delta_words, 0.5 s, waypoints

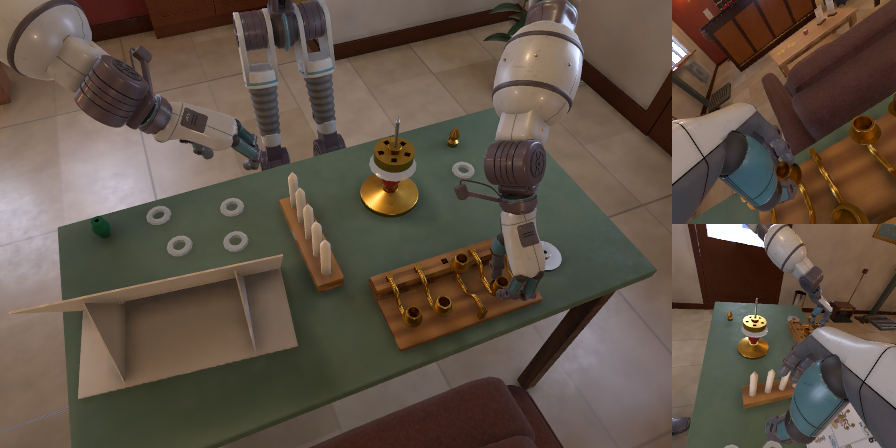R -211 679 702, 7 94 32, 98 -1 -19, 64, tips 22 16 153, 33 100 155, 9 100 154. L 332 858 522, -1 100 3, -34 -3 94, 18, tips 21 -35 153, 34 -74 155, 9 -73 154. Base. Camera 941, 0 79 62, 100 0 0

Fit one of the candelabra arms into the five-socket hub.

R right 0 close 1t500500500i500500500 L up 19 near 1 tipaway 4 tipleft 1 close 15t502480495i498511496m499508496 B500500500
